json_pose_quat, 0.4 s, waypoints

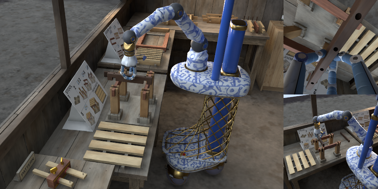R 455 372 1037, 1 -4 -100, 2 100 -4, 11, tips 0 -19 145, 6 9 141, -5 9 141. Base. Camera 171 1790 1816, 12 -84 -53, -99 -16 3
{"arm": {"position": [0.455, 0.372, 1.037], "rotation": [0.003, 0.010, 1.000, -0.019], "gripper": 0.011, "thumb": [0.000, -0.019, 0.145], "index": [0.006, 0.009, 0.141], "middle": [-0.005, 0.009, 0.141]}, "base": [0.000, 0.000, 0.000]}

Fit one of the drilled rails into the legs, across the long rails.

{"arm": {"position": [0.448, 0.386, 1.013], "rotation": [0.003, 0.009, 1.000, -0.017], "gripper": 0.000, "thumb": [0.000, 0.005, 0.133], "index": [-0.010, -0.006, 0.127], "middle": [0.011, -0.006, 0.128]}}
